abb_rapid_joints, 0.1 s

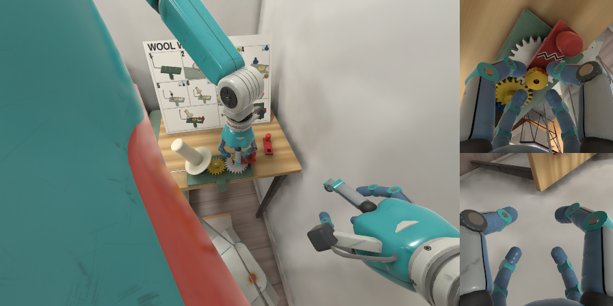R joints -4 2 -45 119 0 -74 43, 316 11 954, 46 46 -76, 88 -12 46, 56, tips 0 -35 123, 34 0 123, 0 34 123, -34 0 123. L joints 46 53 -95 107 49 -57 -138, 296 264 826, 0 0 -100, 81 -59 0, 34, tips 0 24 123, 23 0 123, 0 -24 123, -24 0 123. Torso joints 617. Base. Head 54 54. Camera 119 59 1206, 35 47 -81, 81 -59 0
T_ROB_R: MoveAbsJ [-4.5,2.3,-44.6,118.7,0.1,-73.5,42.8], vmax, fine, tool0;
T_ROB_R: g_MoveTo 55.7;
T_ROB_R: Set_thumb [0.0,-34.7,123.1];
T_ROB_R: Set_index [34.4,0.0,123.3];
T_ROB_R: Set_middle [0.0,34.4,123.3];
T_ROB_R: Set_ring [-34.4,0.0,123.3];
T_ROB_L: MoveAbsJ [46.1,52.9,-94.7,107.5,49.0,-57.1,-137.8], vmax, fine, tool0;
T_ROB_L: g_MoveTo 33.8;
T_ROB_L: Set_thumb [0.0,23.6,122.7];
T_ROB_L: Set_index [23.3,0.0,122.6];
T_ROB_L: Set_middle [0.0,-23.6,122.6];
T_ROB_L: Set_ring [-23.7,0.0,122.8];
Set_torso [616.8];
Set_base [0.0,0.0,0.0];
Set_head [53.7,54.0];

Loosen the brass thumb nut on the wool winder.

T_ROB_R: g_MoveTo 56.1;
T_ROB_R: Set_thumb [0.0,-34.5,123.1];
T_ROB_R: Set_index [34.7,0.0,123.4];
T_ROB_R: Set_middle [0.0,34.7,123.4];
T_ROB_R: Set_ring [-34.7,0.0,123.4];
T_ROB_L: MoveAbsJ [51.3,52.1,-101.5,107.0,50.3,-53.1,-159.7], vmax, fine, tool0;
T_ROB_L: g_MoveTo 34.0;
T_ROB_L: Set_thumb [0.0,23.2,122.7];
T_ROB_L: Set_index [22.8,0.0,122.5];
T_ROB_L: Set_middle [0.0,-23.3,122.7];
T_ROB_L: Set_ring [-23.4,0.0,122.9];
